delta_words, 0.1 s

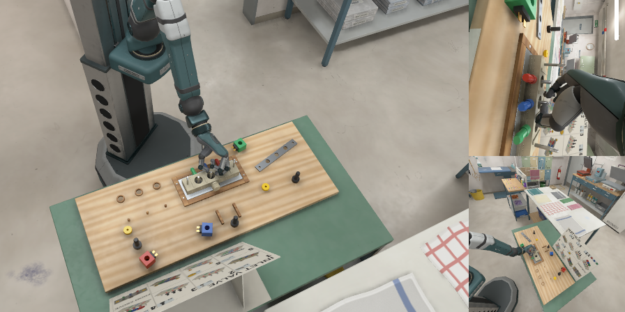R 27 1203 690, -17 68 -71, 93 -12 -34, 10, tips 17 29 106, 18 63 108, 7 44 70. Base. Camera 1264, 7 84 54, 100 -8 0

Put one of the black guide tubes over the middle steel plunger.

R up 1 open 1t500500500i500501500m500500503
